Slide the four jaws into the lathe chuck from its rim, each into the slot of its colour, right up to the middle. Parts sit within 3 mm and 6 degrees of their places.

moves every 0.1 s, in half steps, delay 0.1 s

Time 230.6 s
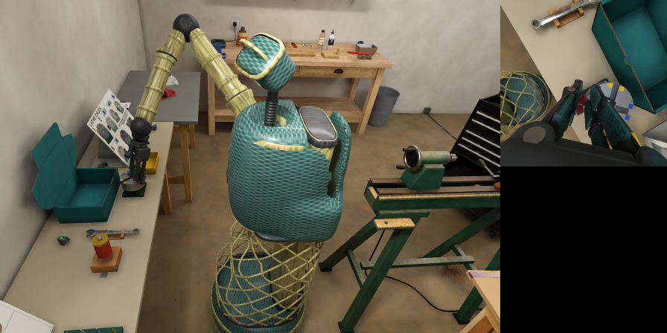C537 R385729522483596479422501563016e435592612

R496518501
R496512501
R495506503
R495502505
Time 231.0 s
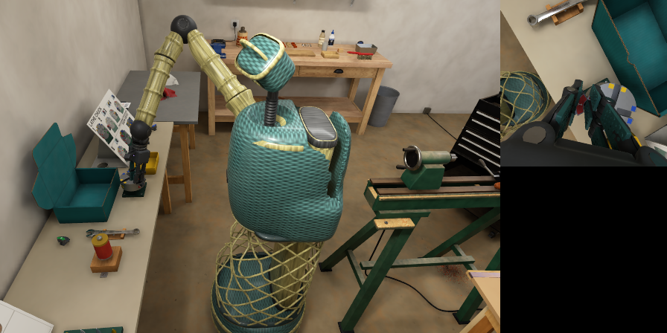C537 R384733523483596479422501563016e433593610

R497502503
R498504501
R498504501
R496502501
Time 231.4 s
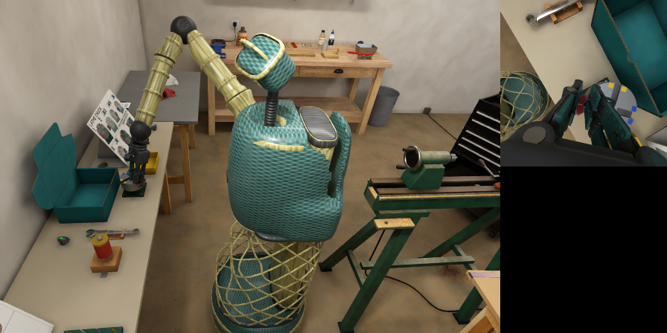C537 R384734523484596478422501563016e432594611

R498500501
R497498503
hold
hold
